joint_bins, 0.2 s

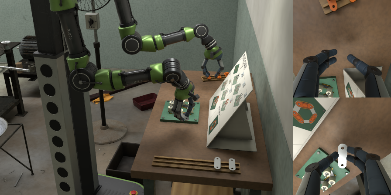R joints -16 1 100 27 -71 135, 489 -52 75, 0 0 -100, -51 -86 0, 18, tips 0 -17 146, 12 19 147, -12 17 146. L joints 23 3 100 16 -67 155, 520 380 96, 0 0 -100, 100 0 0, 25, tips 0 22 145, 12 -20 146, -12 -21 147. Torso joints 756. Base. Camera 825 -1350 820, -32 84 -44, 94 35 -3

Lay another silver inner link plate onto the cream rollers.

106 127 131 125 127 130 6 128 128 128 128 127 127 128 128 128 128 128 128 128 128 128 50 128 128 128 128 128 128 128 128 128 128 128 128 128
